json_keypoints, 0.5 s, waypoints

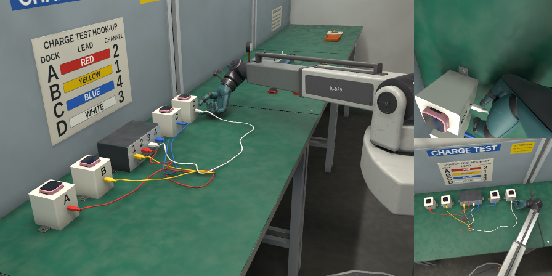R 670 -434 48, 64 77 -4, -3 -2 -100, 8, tips 14 28 121, 15 67 123, 6 36 86, -9 31 79, -18 32 70. Base. Camera 392 1086 590, 15 -90 -40, -99 -15 -3
{"arm": {"points": [593.3, -526.0, 52.5, 670.6, -433.6, 62.1, 669.7, -434.3, 33.8], "thumb": [14.3, 28.2, 121.5], "index": [15.1, 67.0, 122.8], "middle": [6.5, 36.1, 86.3], "ring": [-8.7, 31.5, 78.6], "little": [-17.8, 31.8, 70.0]}, "base": [0.0, 0.0, 0.000]}

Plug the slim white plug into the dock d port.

{"arm": {"points": [591.7, -524.6, 52.2, 670.3, -433.5, 58.7, 669.7, -433.9, 37.3], "thumb": [15.3, 32.2, 121.5], "index": [16.1, 61.0, 121.8], "middle": [6.5, 35.5, 86.0], "ring": [-8.5, 30.8, 77.5], "little": [-17.9, 32.9, 69.9]}}
